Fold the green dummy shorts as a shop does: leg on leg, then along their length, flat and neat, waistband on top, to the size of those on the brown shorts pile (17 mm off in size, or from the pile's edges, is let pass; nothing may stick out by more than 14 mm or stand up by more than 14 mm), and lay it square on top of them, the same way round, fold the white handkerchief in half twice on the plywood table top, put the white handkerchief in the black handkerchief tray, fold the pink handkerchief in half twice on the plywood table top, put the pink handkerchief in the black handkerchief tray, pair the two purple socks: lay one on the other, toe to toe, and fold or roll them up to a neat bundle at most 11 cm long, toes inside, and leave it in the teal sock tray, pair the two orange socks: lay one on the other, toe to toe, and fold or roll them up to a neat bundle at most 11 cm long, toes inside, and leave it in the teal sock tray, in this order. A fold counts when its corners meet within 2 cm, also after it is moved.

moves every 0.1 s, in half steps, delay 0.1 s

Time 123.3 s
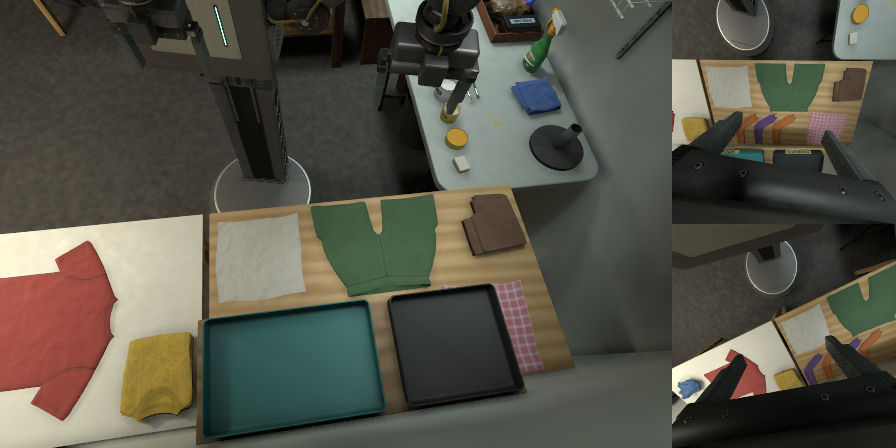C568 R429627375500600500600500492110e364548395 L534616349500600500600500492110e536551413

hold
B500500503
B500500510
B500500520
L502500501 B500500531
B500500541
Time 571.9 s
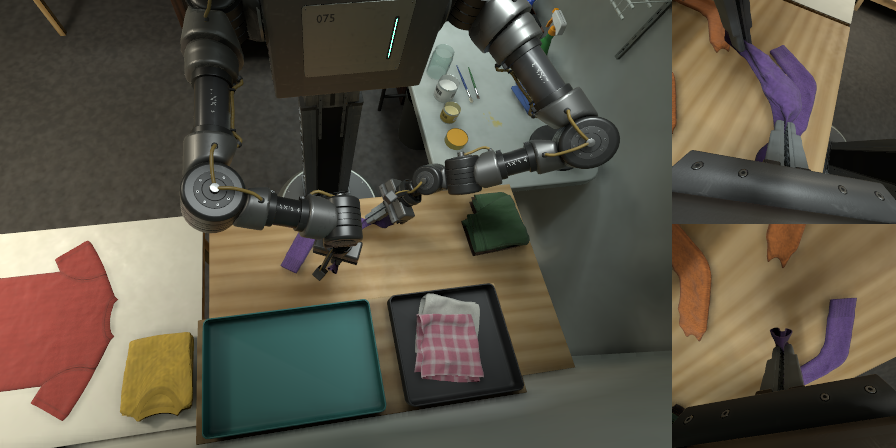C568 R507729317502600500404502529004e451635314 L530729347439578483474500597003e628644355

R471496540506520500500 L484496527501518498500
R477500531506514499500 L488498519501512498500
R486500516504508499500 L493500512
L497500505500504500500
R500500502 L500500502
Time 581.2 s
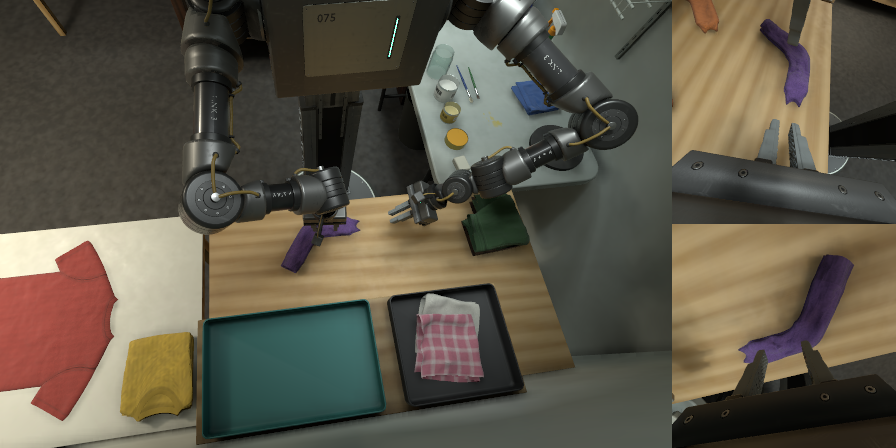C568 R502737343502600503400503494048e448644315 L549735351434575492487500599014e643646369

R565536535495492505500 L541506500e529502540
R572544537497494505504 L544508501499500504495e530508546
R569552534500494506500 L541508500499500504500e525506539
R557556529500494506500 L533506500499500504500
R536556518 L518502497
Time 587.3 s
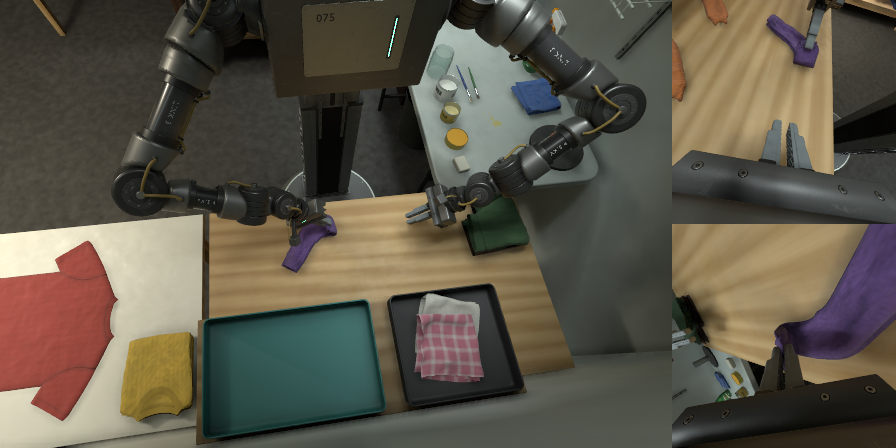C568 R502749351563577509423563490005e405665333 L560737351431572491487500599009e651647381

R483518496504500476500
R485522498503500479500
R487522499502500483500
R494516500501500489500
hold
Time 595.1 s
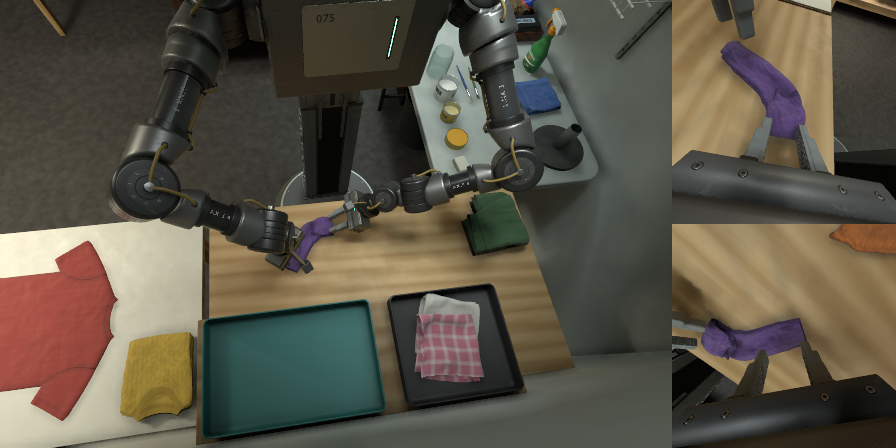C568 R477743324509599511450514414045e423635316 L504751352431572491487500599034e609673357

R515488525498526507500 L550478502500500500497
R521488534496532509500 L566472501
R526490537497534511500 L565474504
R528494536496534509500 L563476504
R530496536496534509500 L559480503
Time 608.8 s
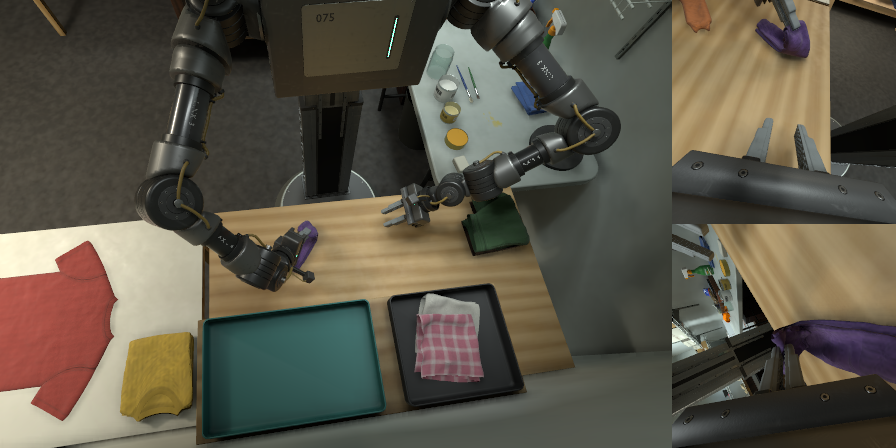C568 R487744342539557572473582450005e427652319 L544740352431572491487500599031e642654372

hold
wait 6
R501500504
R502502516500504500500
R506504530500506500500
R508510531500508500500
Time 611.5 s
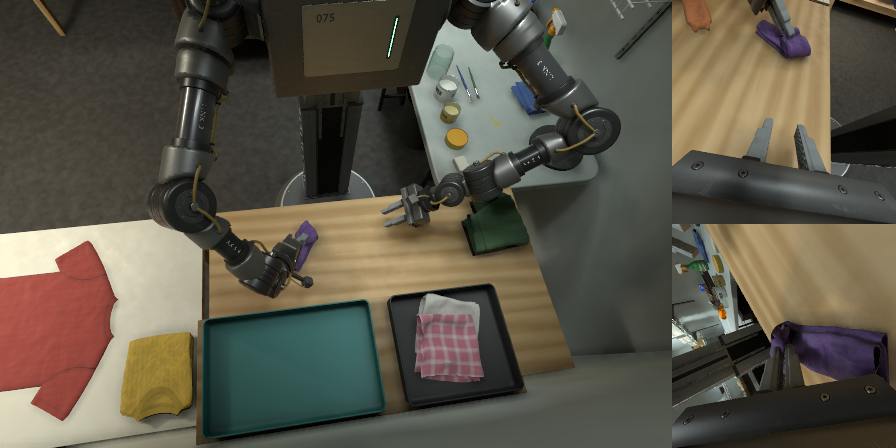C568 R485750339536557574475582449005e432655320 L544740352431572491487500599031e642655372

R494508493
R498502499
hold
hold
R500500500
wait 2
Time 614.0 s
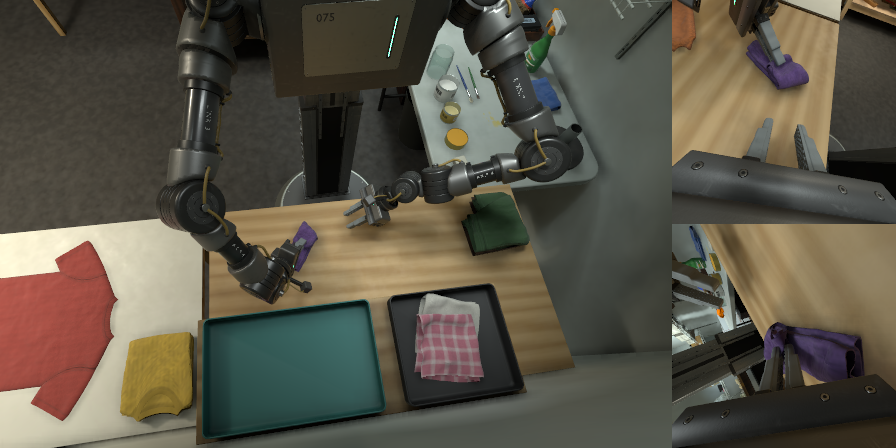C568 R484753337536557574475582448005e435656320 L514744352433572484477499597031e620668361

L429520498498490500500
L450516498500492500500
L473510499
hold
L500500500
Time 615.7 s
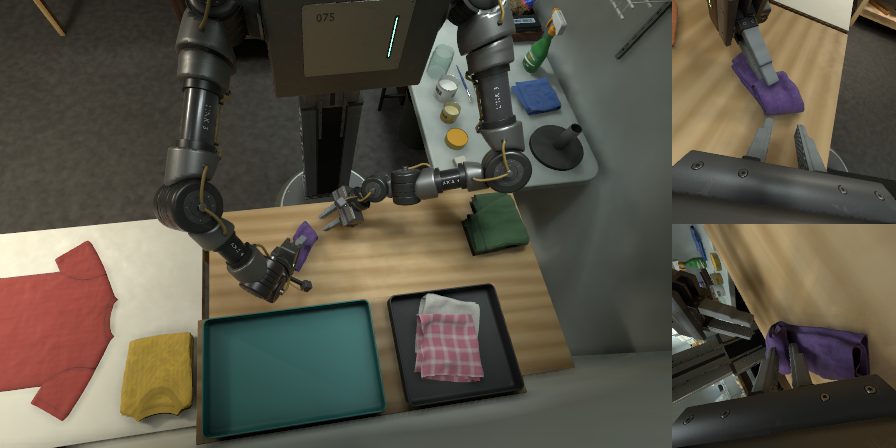C568 R484751337536557574475582448016e434655320 L498749351434572480470499595031e605677359

R487480472498500500507
R491480482491500504500e482478494
R496480493482500509506
R500480500476500512500
R500478500474500513506
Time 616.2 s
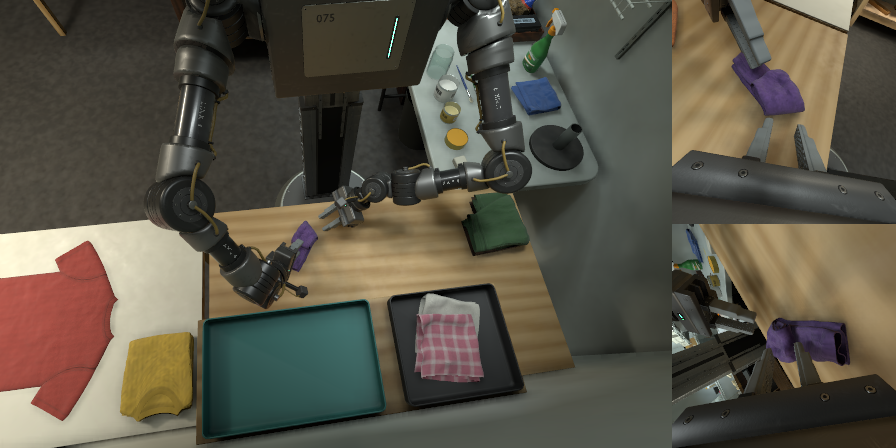C568 R481746332534563570473578444029e431650318 L498749351434572480470499595031e605677359

R500478500474500513500
R500480500476500510500
R502488500483500506500
R500496500
hold
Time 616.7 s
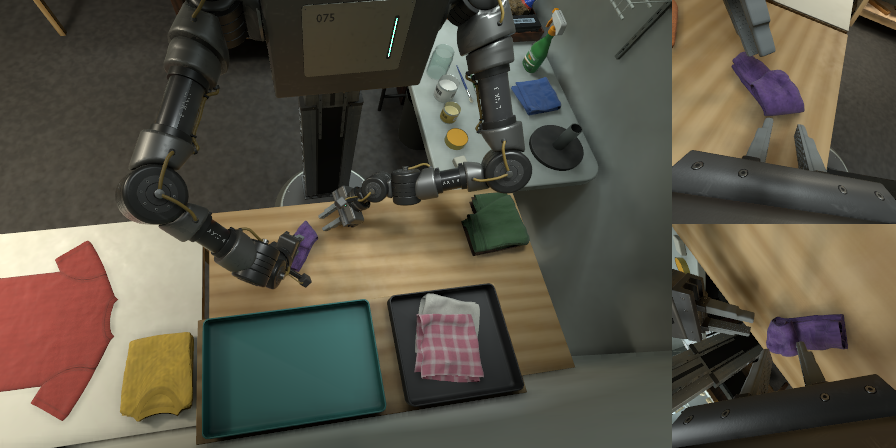C568 R481742332527579556466562429035e424640317 L498749351434572480470499595031e605677359

hold
hold
hold
R505500511489500507503 L522494498
R509500520478500512506 L543490497500498502500
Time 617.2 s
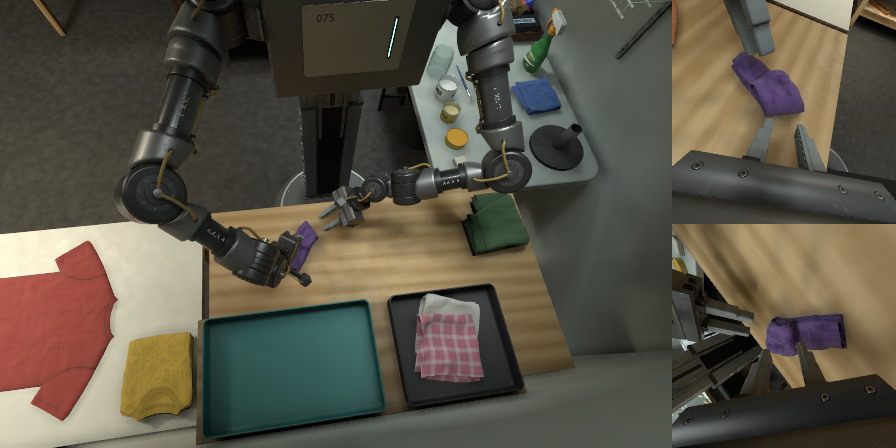C568 R481742332527579555466561429035e424640317 L498749351434572480470499595031e605677359

R513500526472500513500 L555486498e550476510
R515500525471500514503 L554488501502498501500
R515500525471500514500 L553488497502496501500
R513500526471500514504 L552490495502496501500
R511502526471500514500 L548490496503498503500
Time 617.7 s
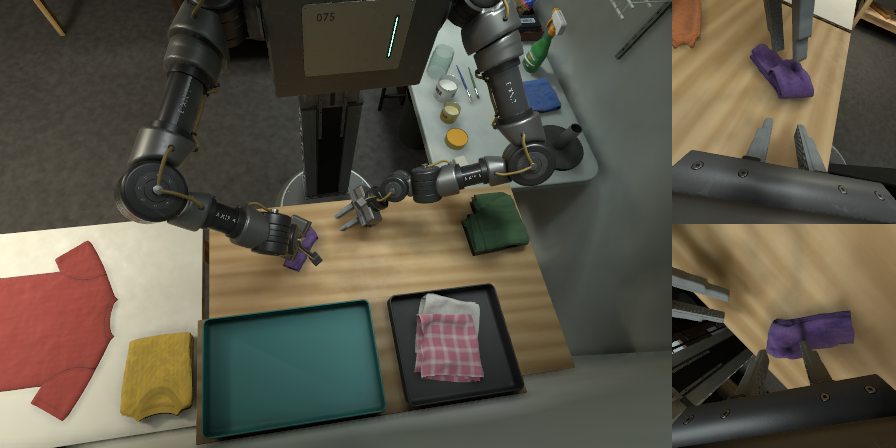C568 R484742338516593534459538417049e425637316 L512746350433571479468498595031e616672362

R511502528471500514500 L548492496503498503500
R512508532467500517500 L552492495503498503500
R513516534463500518500 L554492492503496503500
R510526530461500518500e606538504 L548492494
R510530522465500517500e603554515 L536494495503496503500
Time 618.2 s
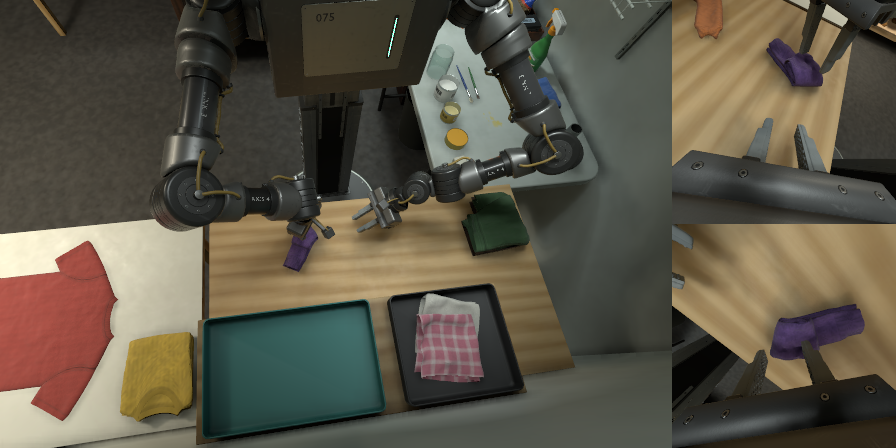C568 R487744346502600506456507410049e440639314 L524743348432570479465495594031e628667367

R506534515474500513500e567562518 L520498497
R504538507
R499538502494500501500
R498536499494500501500
R500528500
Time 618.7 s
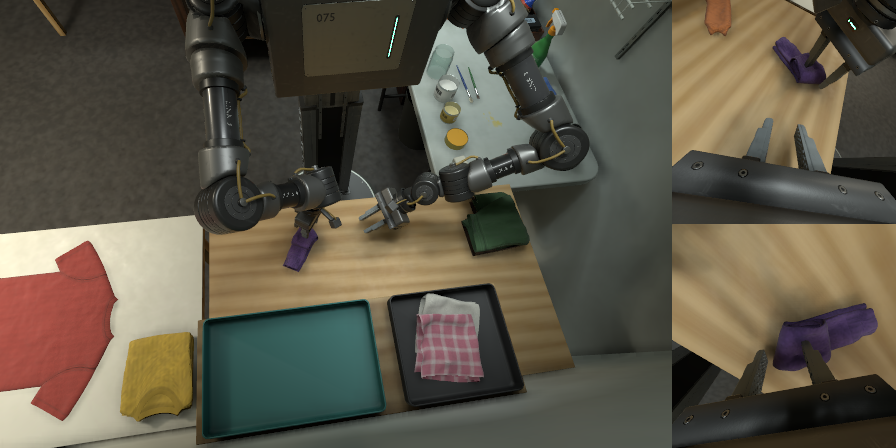C568 R488753348495599491456489411049e454651318 L528743348431570479464493593031e632666369

R502522501
R500516500
R498512500e489518505
R498508500e489516505
Re493510504
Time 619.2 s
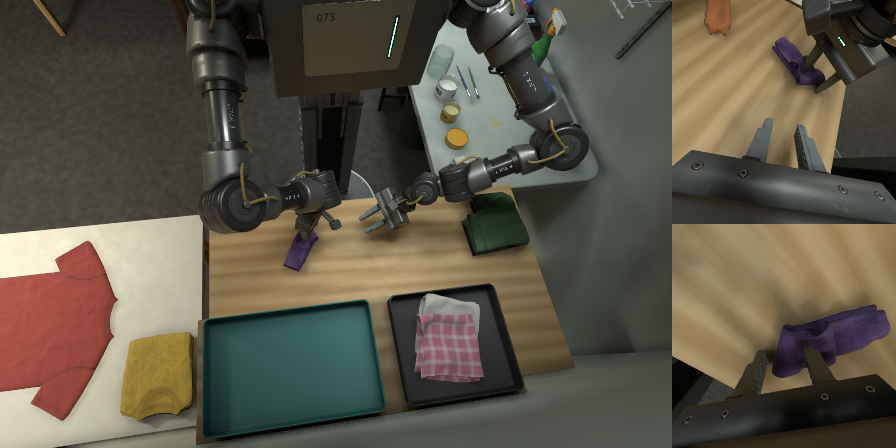C568 R489757348494599489456487411049e455656319 L528743348431570479464493593031e632666369

hold
hold
hold
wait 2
R498504499502500500496
R497504495500500502491
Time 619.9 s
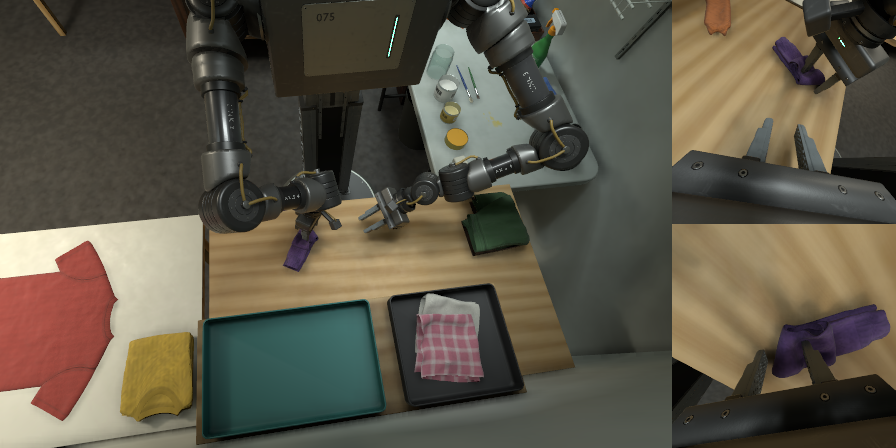C568 R489757348494599488456487411049e454657320 L528743348431570479464493593031e632666369

R496504493
R497504495500500500492
R497504495500500500500
R497504497500500500496
R497504495498500500500
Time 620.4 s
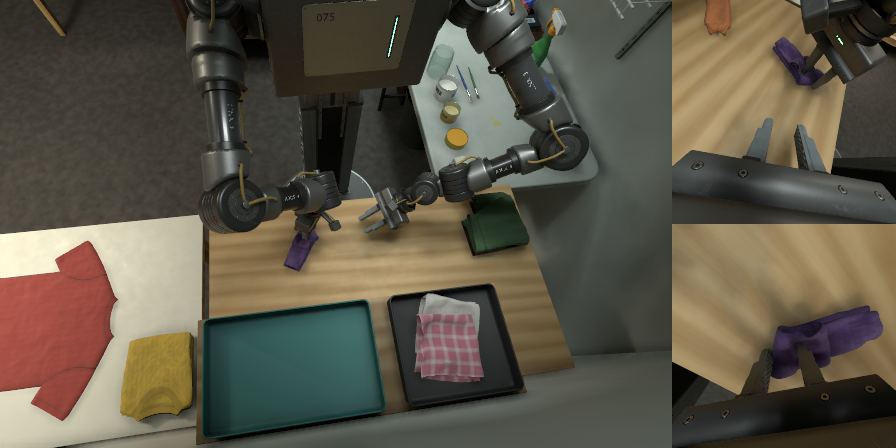C568 R488757347493599487457485411034e454656320 L528743348431570479464493593031e632666369

R497504497500500500496
R497504495
R497504495500500500495
R497504495500500500500
R497504497502500500496
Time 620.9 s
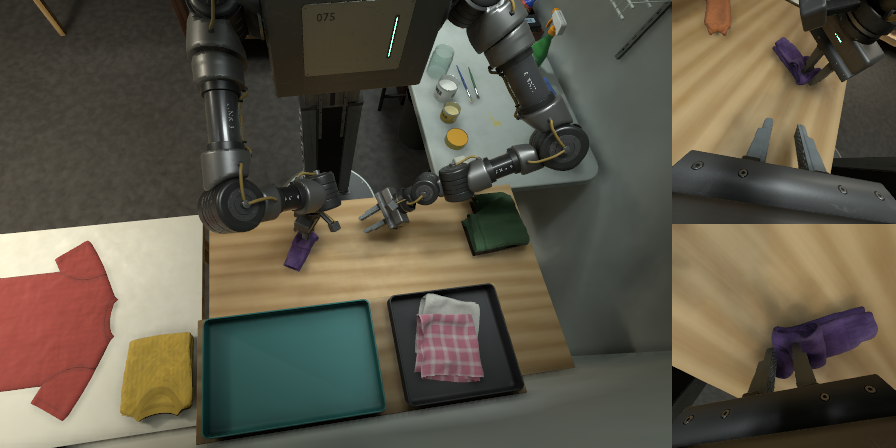C568 R487757345493599486457484411023e454656319 L528743348431570479464493593031e632666369

R497504495
R497504495502500500494
R497504495
R497504495500500500493
R496504493500500500493
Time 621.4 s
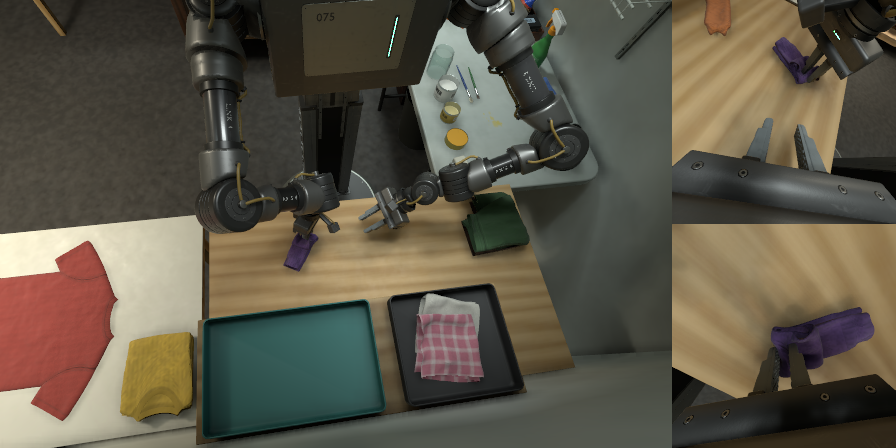C568 R487757345493599486457485411015e453655319 L528743348431570479464493593031e632666369

hold
hold
hold
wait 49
R500498498508500498500
R497492497517500494500
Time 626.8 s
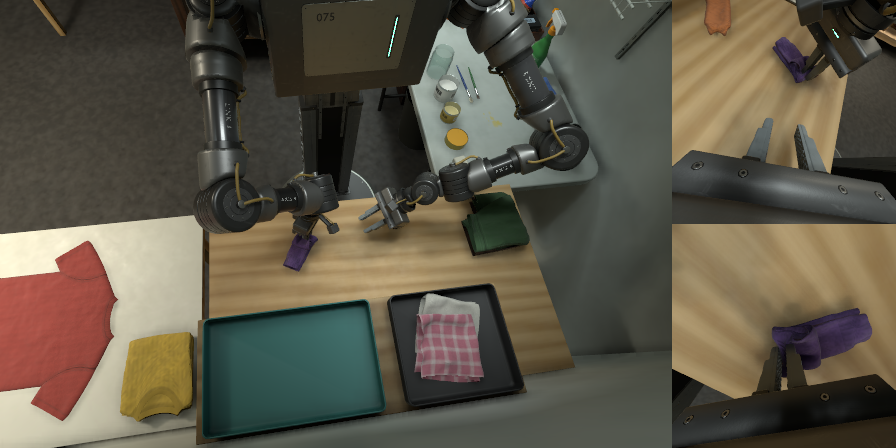C568 R487757344493599486457484411009e452655319 L528743348431570479464493593031e632666369

R499488496520500489500
R497486497522500488500
R499484496524500488500
R499484496526502489500
R499484496528500487500
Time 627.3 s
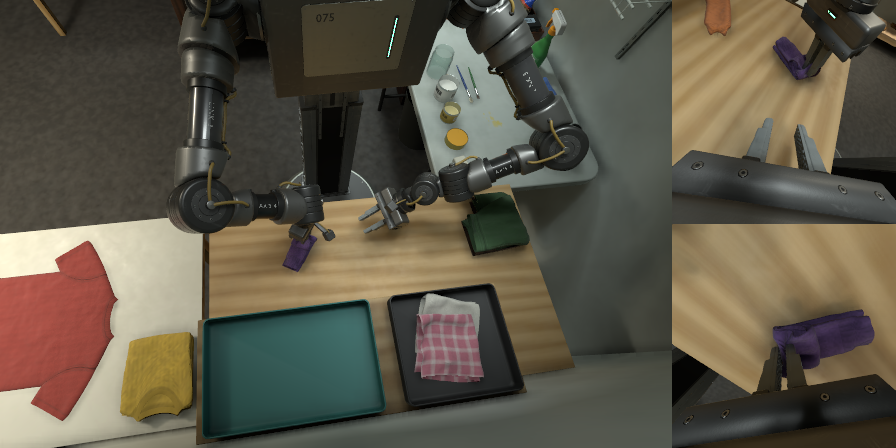C568 R486754343501600502457502410008e440651317 L528743348431570479464493593031e632666369

R499486496528500487500
R499486494528500487500
R499486494528500487500
R498488492528500487500
R499488494529500486500
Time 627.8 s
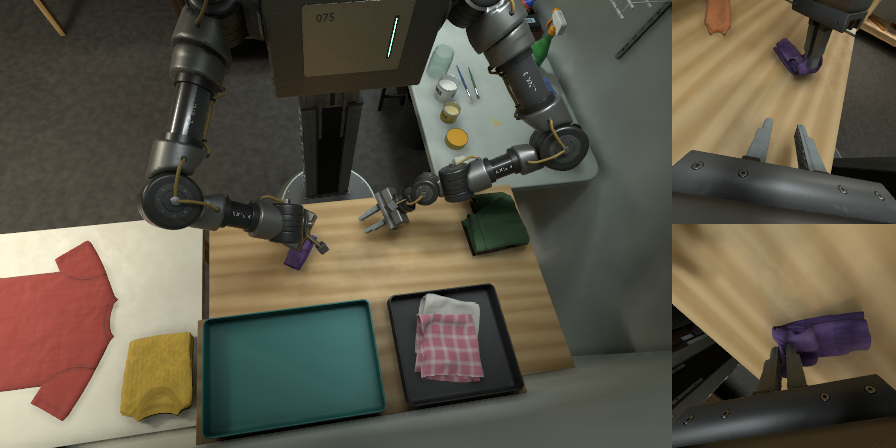C568 R486750342512596526458528414008e428648318 L528743348431570479464493593031e632666369

R496490493529500486500
R496490491531500484500
R496490491531500484500
R496492491531500486500
R495494489531500486500
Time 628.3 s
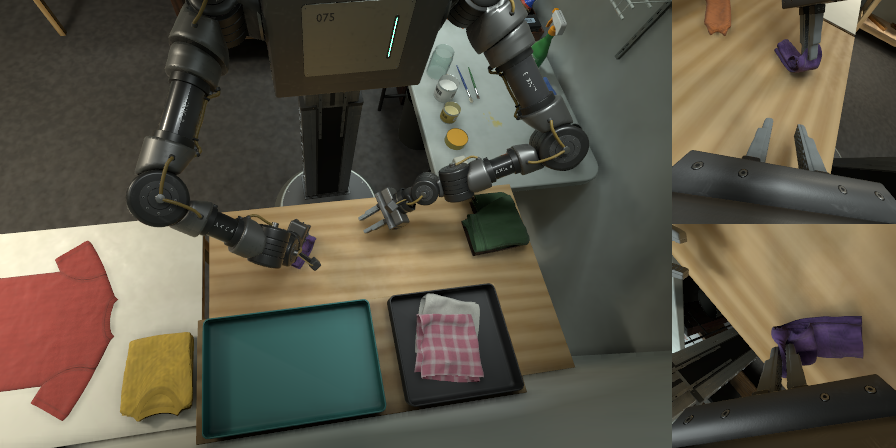C568 R485747340524584549464555424008e422649320 L528743348431570479464493593031e632666369

R496496485535500485500
R495496481537500482500
R495496481533500483500
R497498488522502490500
R499498496
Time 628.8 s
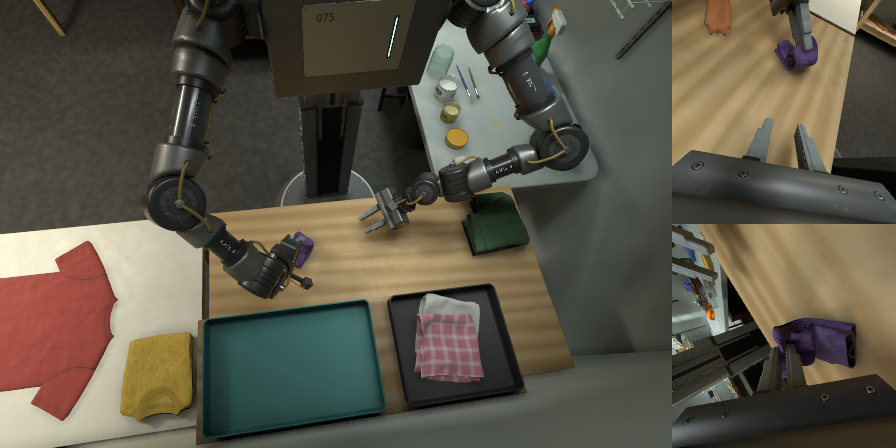C568 R483746336534562571473578444008e429654320 L528743348431570479464493593031e632666369

R500498502502500500500
hold
hold
hold
hold
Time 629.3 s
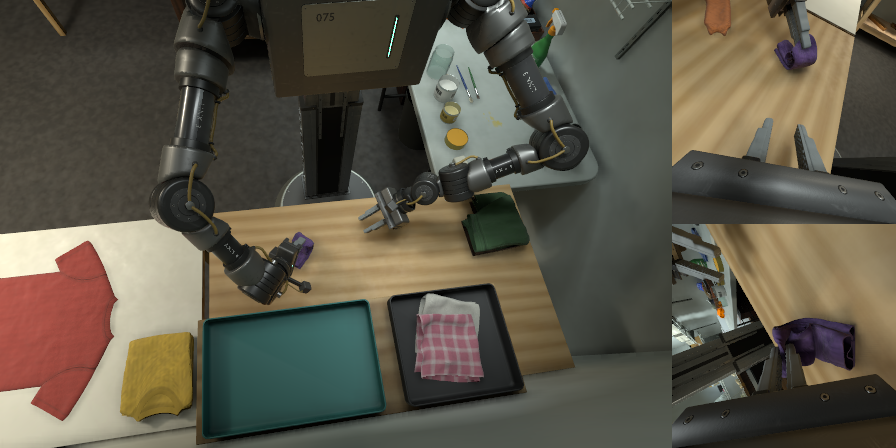C568 R483746335535559573474581447008e431655320 L528743348431570479464493593031e632666369

hold
R498500500
R498500499502500500500
R496502493505500497500
R495502487511500495500
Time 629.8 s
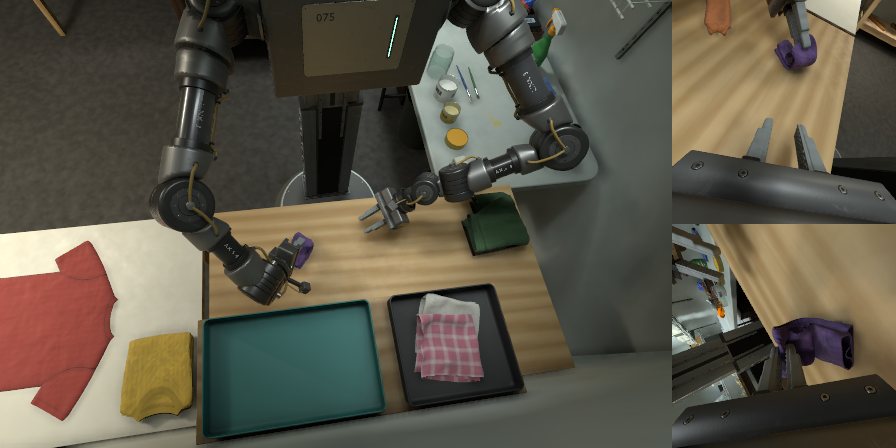C568 R483746335535558573475581448008e431655320 L528743348431570479464493593031e632666369

R494502483513500495500
R493500481513500495500
R493502481511500495500
R494504483509500496500
R492506484507500496500
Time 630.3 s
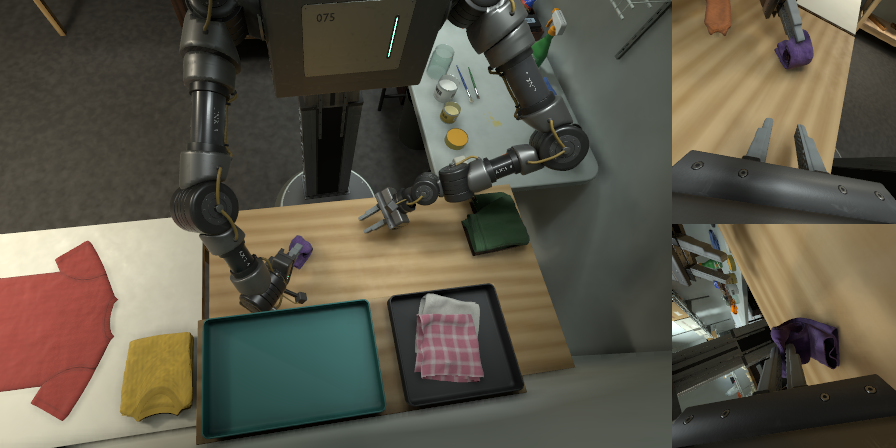C568 R481747330538549579479587456008e441658320 L528743348431570479464493593031e632666369

R494506483505500497500
hold
R500502498
hold
hold
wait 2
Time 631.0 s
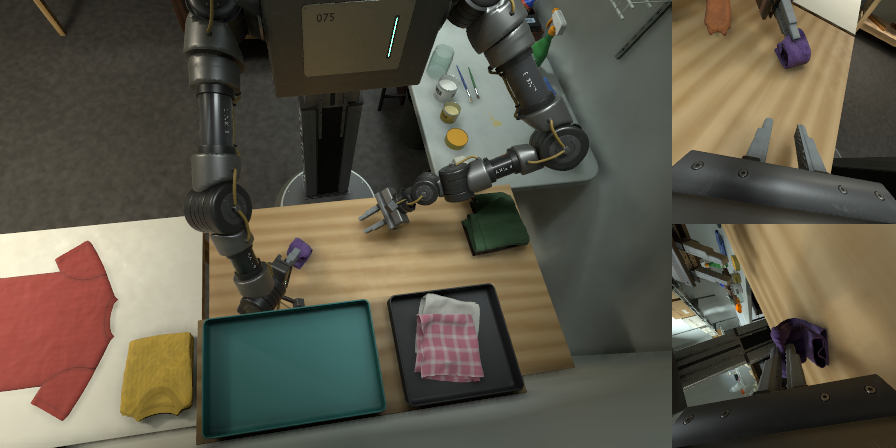C568 R480748328539545580480589459008e446661321 L528743348431570479464493593031e632666369

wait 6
R500500498
R496506491494500501500
R494514483491500504500
R493518481487500505500
R494520485487500507500
R496512491491500504500
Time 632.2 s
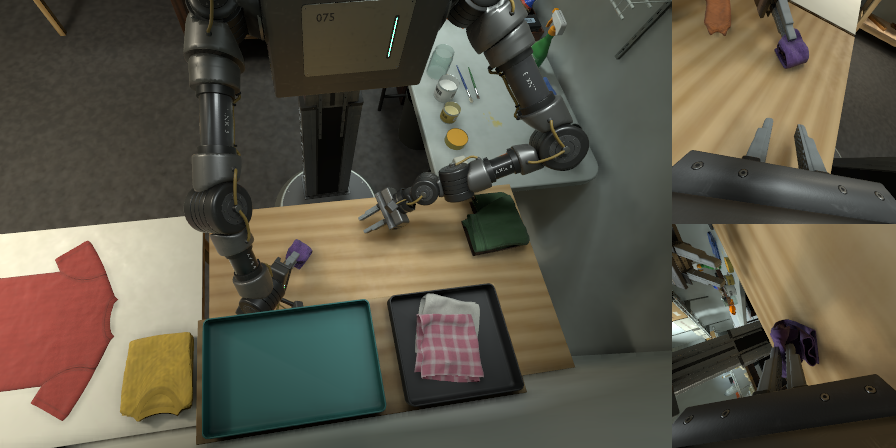C568 R479750325538551578478586454008e447661321 L528743348431570479464493593031e632666369

hold
hold
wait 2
R500500502500500500505
R501498504500500500511
R501494504
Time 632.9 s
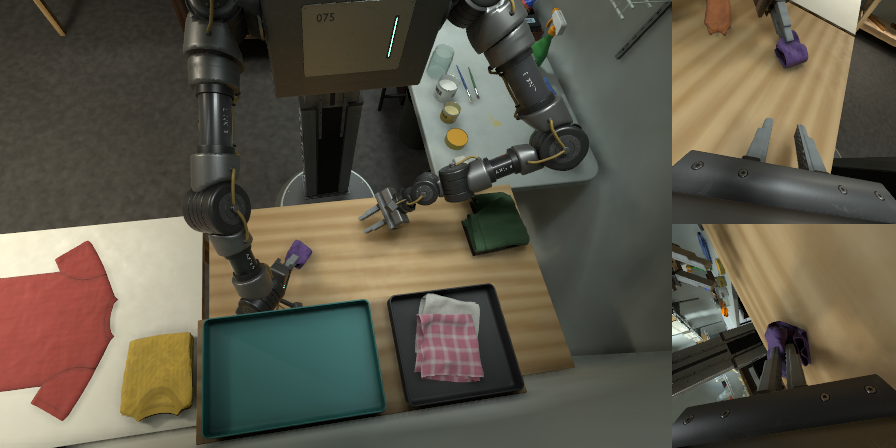C568 R479751324537554575476584451008e446661321 L528743348431570479464493593031e632666369

R501494504
hold
R500498500
R495492489
R491486480
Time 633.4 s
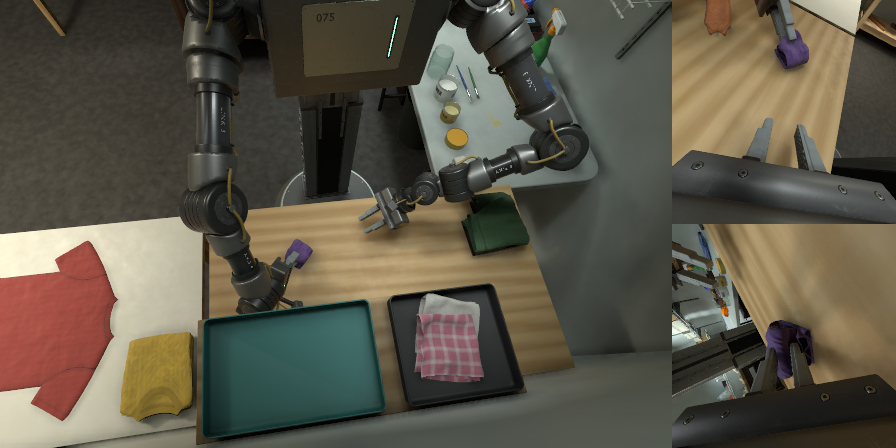C568 R479751325537554575476584451019e445660321 L528743348431570479464493593031e632666369

R489482474493500504500
R488482476486502508509
R491482488482508509500
R494470485476516510508
R497498505500500500500
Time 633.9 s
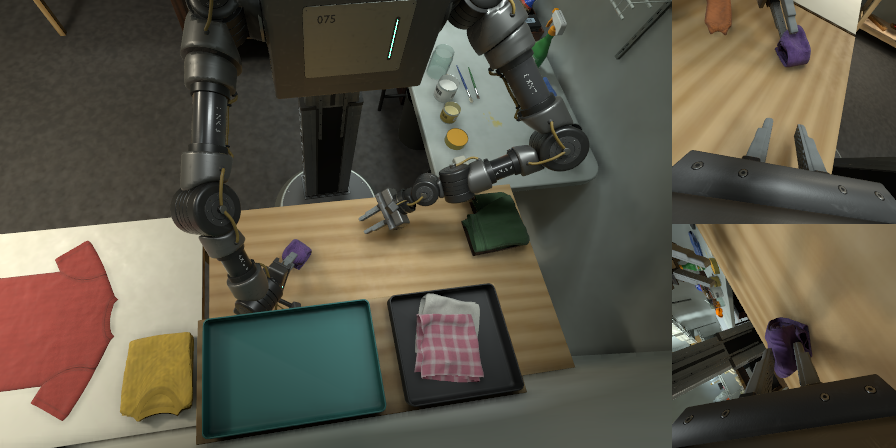C568 R477749323534558574473581448028e442656319 L529743347431569479464493593031e632666369

R499498504
hold
hold
hold
R503502497 L502502500
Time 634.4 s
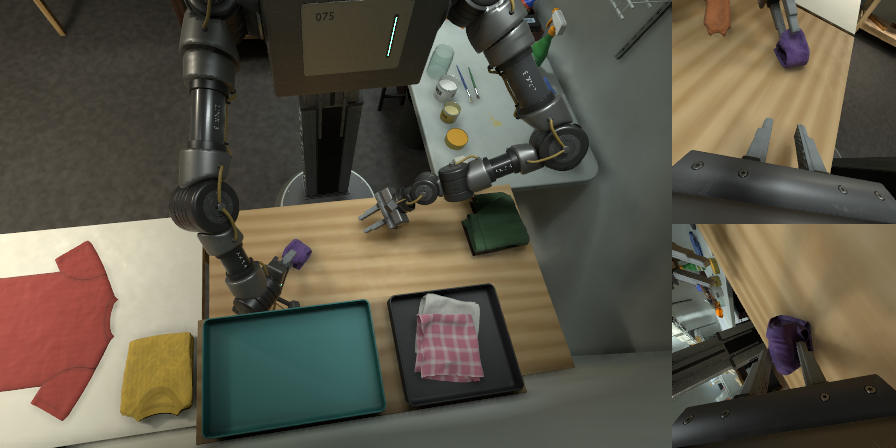C568 R477749324535558573473581448036e442656319 L528743348431570479464493593031e632666369

R501500498498504499500
R498500499495512497500
R495498497495520497500
R495498495495524497500
R496498493493524496500
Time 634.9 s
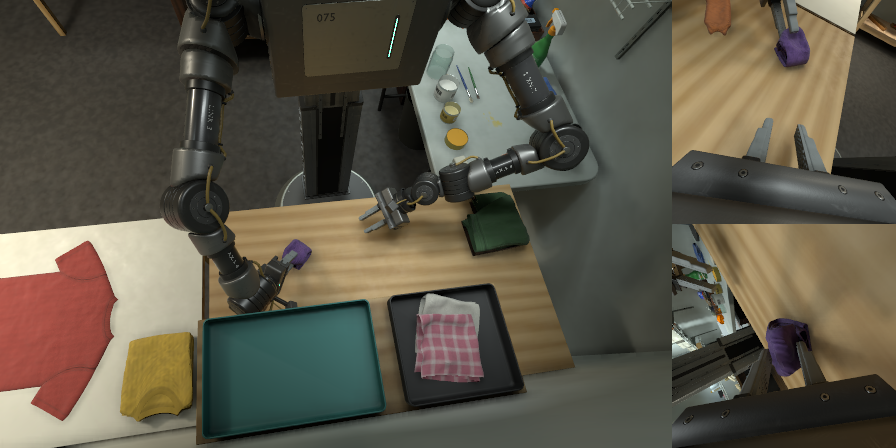C568 R477749323540560570471580448036e435656320 L528743348431570479464493593031e632666369

R496500493493524496500
R497498495493524498500
R495496495494524500500
R495492495490522502504
R494486493488522509500
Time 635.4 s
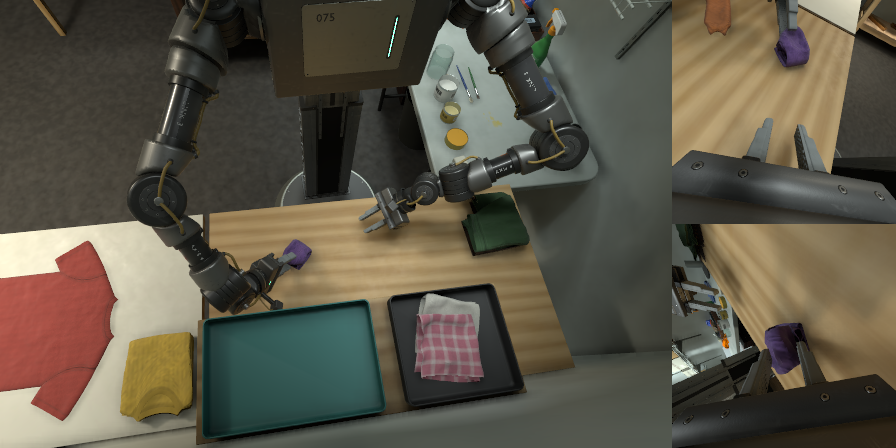C568 R476749321555562556462578451036e416657324 L528743348431570479464493593031e632666369

R497478495487524516508
R497474495487524516500
R499474496487524516504
R500478498490522517500
R500482500494520518504
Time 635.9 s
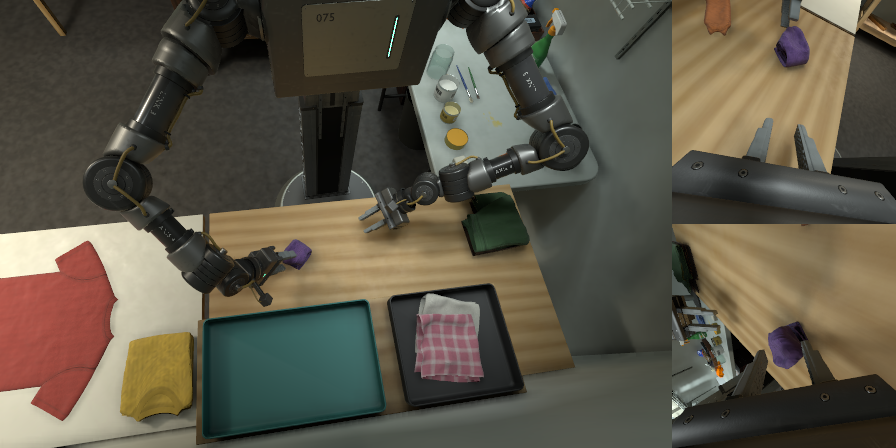C568 R475744320556574537443567452048e400653330 L528743348431570479464493593031e632666369

R500484502496518517500
R501484504498518517504
R503484503498518517500
R505486505496516517504
R503486505496516517500
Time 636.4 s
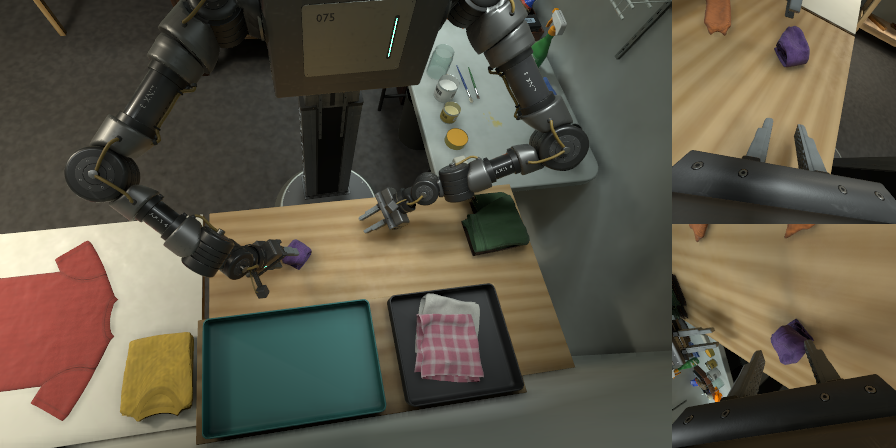C568 R475739320549583526426556461056e396650332 L528743348431570479464493593031e632666369

R505486505496518517504
R506488507498518517500
R506490507498516517503
R506490507498516517500
R506490507496518517504
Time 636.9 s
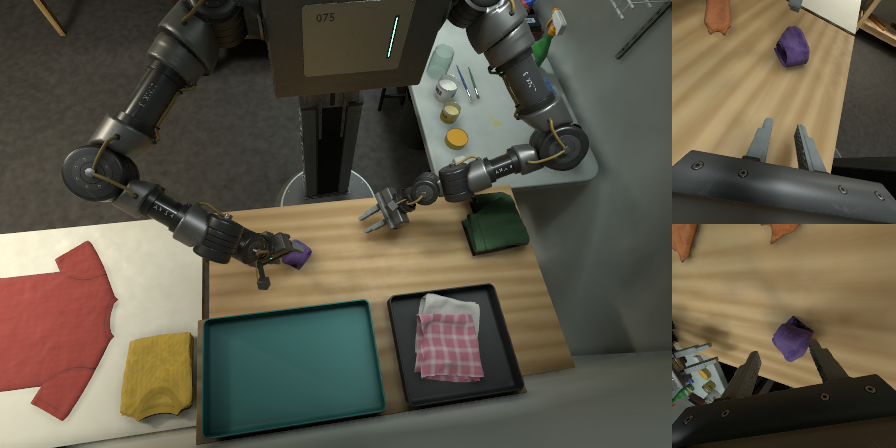C568 R476736322539591517414542472067e397648330 L528743348431570479464493593031e632666369

R504494509496518517500
R504496509496518517504
R506496509496518517500
R506498507494522518504
R506500509490528517500
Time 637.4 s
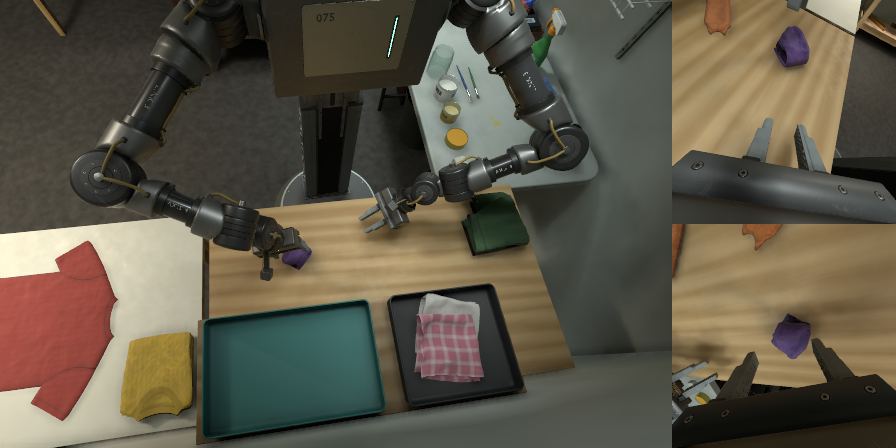C568 R478735324527596508405528486075e402646327 L528743348431570479464493593031e632666369

R505502511488532518504
R505502511486534516500
R505502511486534516504
R507502513484534519500e578488467
R507504513484534519504e602470461
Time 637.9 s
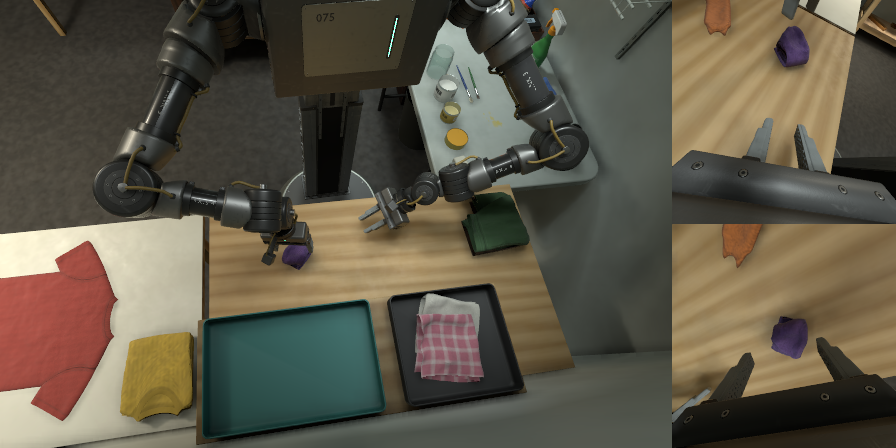C568 R479735326513599493401514510087e413647322 L528743348431570479464493593031e632666369

R507506513484534519500e619460463
R505508513486534518504e625460472
R506508515486536518500e638462481
R503506512487528514500e613472491
R501502506494516508500
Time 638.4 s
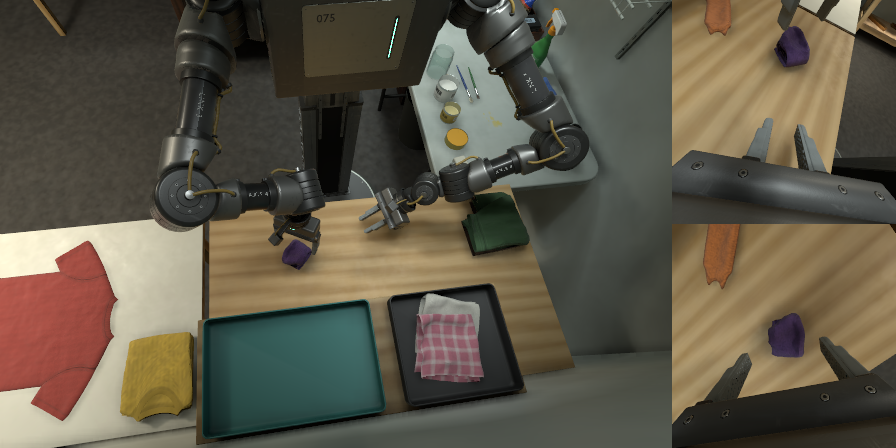C568 R481737329493598479407502538095e441639314 L528743348431570479464493593031e632666369

hold
hold
hold
hold
hold
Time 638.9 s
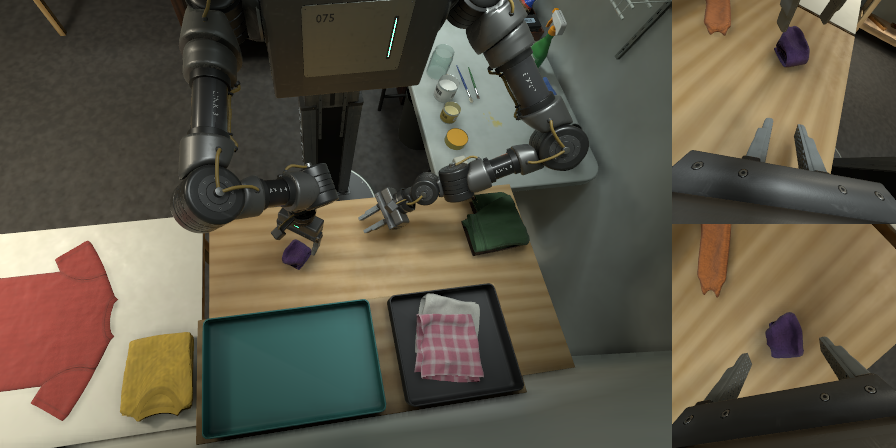C568 R481737330489597477410500544095e449637314 L528743348431570479464493593031e632666369

hold
R500502502
R499502502
hold
hold
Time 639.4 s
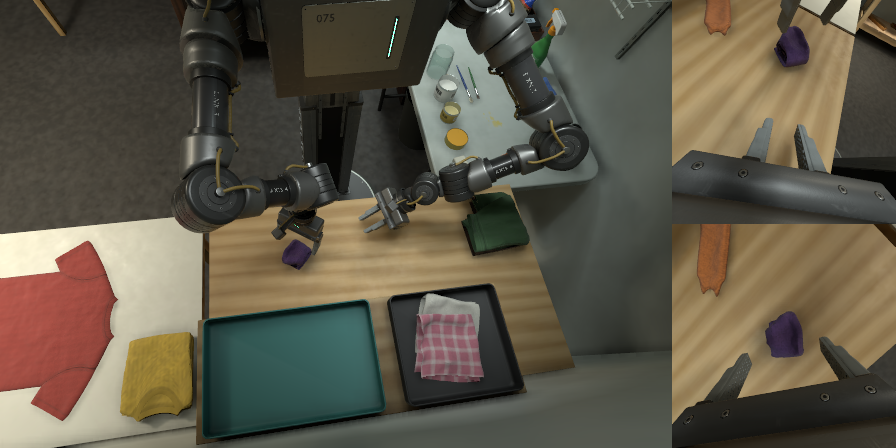C568 R481737330489597477410500544095e449638314 L528743348431570479464493593031e632666369

hold
R499518496
R496536491500500500497
R495548487
R495548487
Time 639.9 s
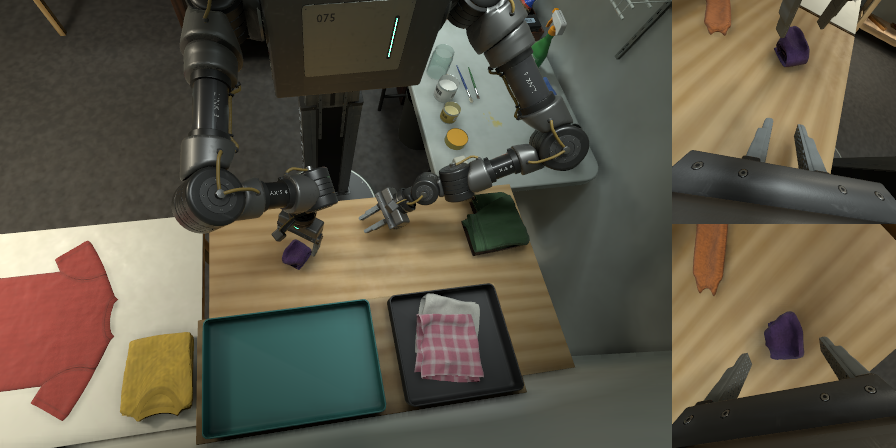C568 R481741329488597477410499544095e448640314 L528743348431570479464493593031e632666369

R496546491500500500497
R496542493500500500496
R499540494
R499540494
R499536496
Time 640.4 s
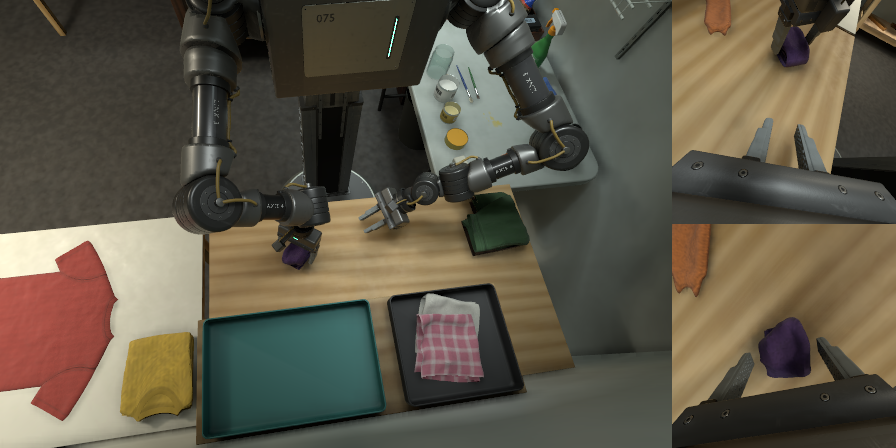C568 R480752327488597478410499544088e446649317 L528743348431570479464493593031e632666369

R498530499
R498516500
R499506502500500498497
R500500500498500499497
hold
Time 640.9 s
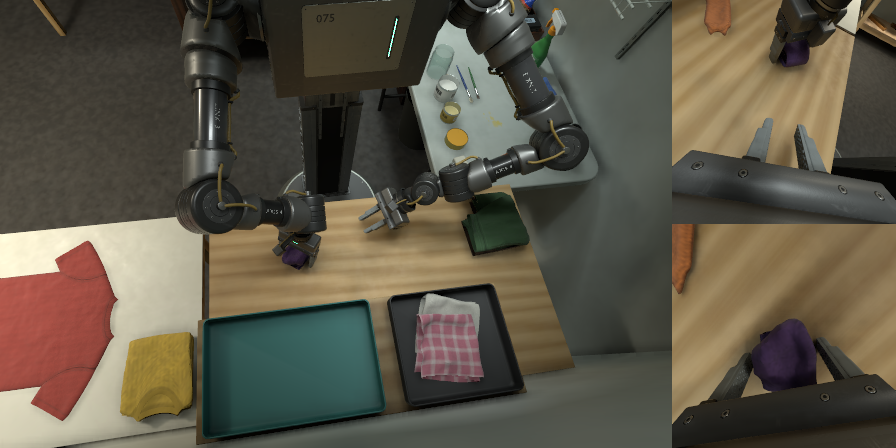C568 R479758327489597477410500544088e445653318 L528743348431570479464493593031e632666369

R500500500500500500489
hold
hold
hold
R500498500500500500488
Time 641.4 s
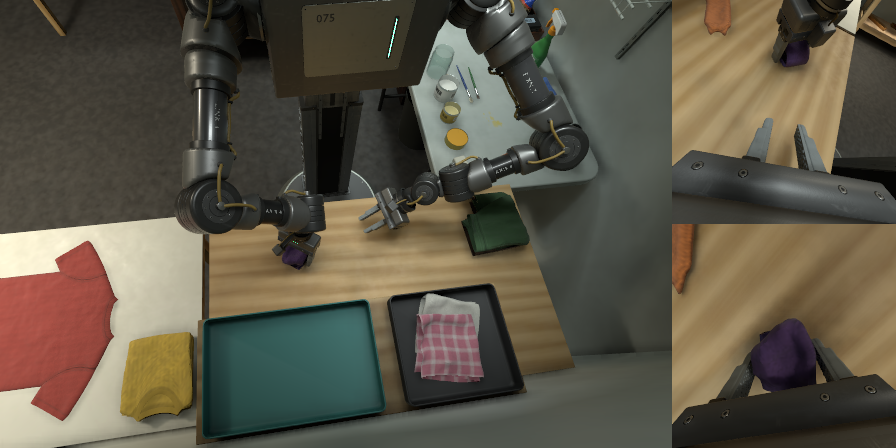C568 R479758327489597477410500544074e444653318 L528743348431570479464493593031e632666369

hold
hold
hold
R500500500500500500492
hold
hold
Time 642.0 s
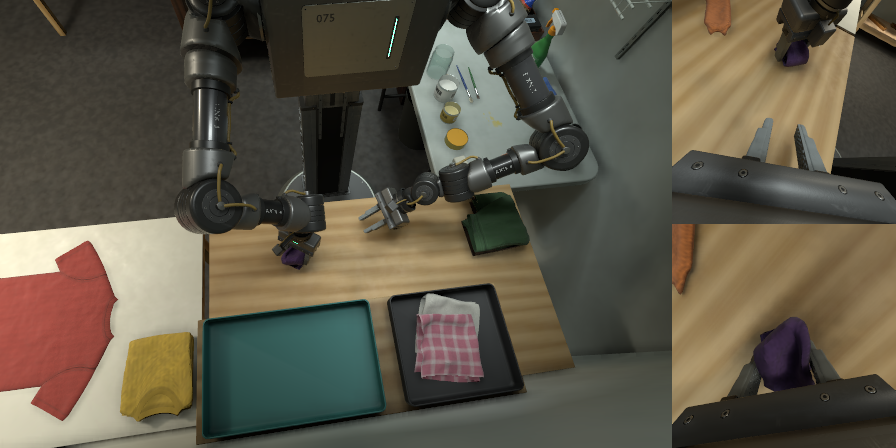C568 R479758327489597477410500544054e444653318 L528743348431570479464493593031e632666369

hold
R500500500500500500492
hold
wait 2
R500500500500500500492
hold
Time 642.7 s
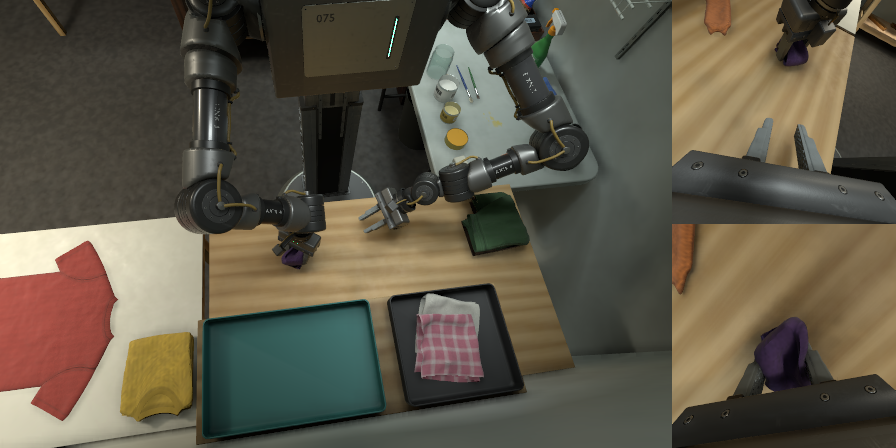C568 R479758326489597477410500544046e444653318 L528743348431570479464493593031e632666369

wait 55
R500500498
hold
hold
hold
R498490500
R498480500
